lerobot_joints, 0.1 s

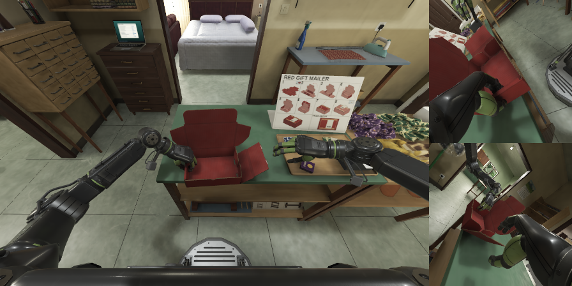R joints 35 79 -51 101 152 -49 -102, 423 -267 951, 28 47 -83, 14 84 52, 64, tips 15 7 124, 24 86 125, 7 86 125, -10 40 66, -21 39 59. L joints 38 38 -45 99 78 -74 -46, 435 124 843, 1 2 -100, -8 100 2, 4, tips 15 -39 123, 24 -58 124, 6 -58 123, -10 -43 56, -22 -42 51. Torso joints 434. Base. Head 0 49. Camera 99 -1 1401, 66 0 -75, 0 -100 0
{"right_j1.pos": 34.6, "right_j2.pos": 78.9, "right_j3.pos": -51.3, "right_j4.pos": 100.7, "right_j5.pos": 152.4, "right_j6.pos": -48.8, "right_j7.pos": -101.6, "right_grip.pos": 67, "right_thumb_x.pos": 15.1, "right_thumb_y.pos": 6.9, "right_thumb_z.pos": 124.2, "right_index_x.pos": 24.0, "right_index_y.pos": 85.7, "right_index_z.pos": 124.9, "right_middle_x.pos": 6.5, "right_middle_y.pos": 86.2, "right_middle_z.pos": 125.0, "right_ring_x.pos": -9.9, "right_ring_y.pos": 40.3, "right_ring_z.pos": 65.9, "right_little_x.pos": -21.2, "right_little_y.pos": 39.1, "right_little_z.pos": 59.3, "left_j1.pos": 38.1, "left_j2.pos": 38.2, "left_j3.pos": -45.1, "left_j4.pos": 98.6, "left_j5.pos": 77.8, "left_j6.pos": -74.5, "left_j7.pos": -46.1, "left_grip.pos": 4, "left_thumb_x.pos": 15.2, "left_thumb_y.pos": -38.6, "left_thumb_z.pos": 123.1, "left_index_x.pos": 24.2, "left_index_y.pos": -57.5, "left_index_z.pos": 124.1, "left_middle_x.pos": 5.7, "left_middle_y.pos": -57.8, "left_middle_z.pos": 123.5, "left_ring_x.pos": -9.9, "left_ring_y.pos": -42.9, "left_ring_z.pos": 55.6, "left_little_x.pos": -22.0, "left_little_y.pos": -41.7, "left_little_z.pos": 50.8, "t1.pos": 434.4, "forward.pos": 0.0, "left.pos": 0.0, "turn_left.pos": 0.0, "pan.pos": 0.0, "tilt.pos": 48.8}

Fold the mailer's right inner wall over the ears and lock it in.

{"right_j1.pos": 34.5, "right_j2.pos": 77.4, "right_j3.pos": -51.2, "right_j4.pos": 93.3, "right_j5.pos": 155.8, "right_j6.pos": -57.7, "right_j7.pos": -98.8, "right_grip.pos": 67, "right_thumb_x.pos": 15.2, "right_thumb_y.pos": 7.8, "right_thumb_z.pos": 124.1, "right_index_x.pos": 24.0, "right_index_y.pos": 85.9, "right_index_z.pos": 124.9, "right_middle_x.pos": 6.5, "right_middle_y.pos": 86.3, "right_middle_z.pos": 124.9, "right_ring_x.pos": -10.0, "right_ring_y.pos": 40.4, "right_ring_z.pos": 65.7, "right_little_x.pos": -20.9, "right_little_y.pos": 39.0, "right_little_z.pos": 59.3, "left_j1.pos": 37.9, "left_j2.pos": 38.1, "left_j3.pos": -45.2, "left_j4.pos": 98.1, "left_j5.pos": 77.8, "left_j6.pos": -74.3, "left_j7.pos": -46.6, "left_grip.pos": 1, "left_thumb_x.pos": 17.0, "left_thumb_y.pos": -59.2, "left_thumb_z.pos": 114.3, "left_index_x.pos": 22.2, "left_index_y.pos": -47.8, "left_index_z.pos": 120.5, "left_middle_x.pos": 5.1, "left_middle_y.pos": -48.9, "left_middle_z.pos": 119.5, "left_ring_x.pos": -10.0, "left_ring_y.pos": -42.7, "left_ring_z.pos": 55.8, "left_little_x.pos": -21.7, "left_little_y.pos": -41.7, "left_little_z.pos": 50.7, "t1.pos": 434.2, "forward.pos": -0.1, "left.pos": 0.0, "turn_left.pos": 0.0, "pan.pos": 0.0, "tilt.pos": 48.8}
